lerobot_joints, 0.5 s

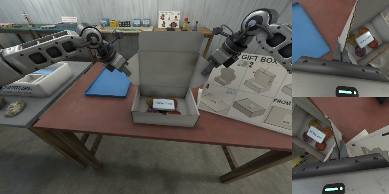R joints 77 44 -55 84 -100 91 -8, 564 -230 203, 31 26 -91, 68 -73 2, 3. L joints 87 41 -78 93 -95 66 5, 565 116 186, 40 -40 -82, -72 -69 -2, 2. Torso joints 362. Base. Head 3 42. Camera 123 5 441, 74 4 -67, 6 -100 0
{"right_j1.pos": 77.4, "right_j2.pos": 44.3, "right_j3.pos": -55.0, "right_j4.pos": 84.2, "right_j5.pos": -100.1, "right_j6.pos": 90.8, "right_j7.pos": -8.3, "right_grip.pos": 2, "left_j1.pos": 87.2, "left_j2.pos": 41.5, "left_j3.pos": -78.0, "left_j4.pos": 92.5, "left_j5.pos": -95.5, "left_j6.pos": 66.0, "left_j7.pos": 4.7, "left_grip.pos": 2, "t1.pos": 361.6, "forward.pos": 0.0, "left.pos": 0.0, "turn_left.pos": 0.0, "pan.pos": 3.4, "tilt.pos": 42.3}

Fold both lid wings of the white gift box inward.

{"right_j1.pos": 76.4, "right_j2.pos": 44.9, "right_j3.pos": -56.5, "right_j4.pos": 95.0, "right_j5.pos": -108.7, "right_j6.pos": 91.0, "right_j7.pos": 20.6, "right_grip.pos": 0, "left_j1.pos": 89.0, "left_j2.pos": 38.7, "left_j3.pos": -81.5, "left_j4.pos": 102.4, "left_j5.pos": -112.1, "left_j6.pos": 70.6, "left_j7.pos": 40.3, "left_grip.pos": 0, "t1.pos": 361.6, "forward.pos": 0.2, "left.pos": 0.0, "turn_left.pos": 0.0, "pan.pos": 3.4, "tilt.pos": 42.2}
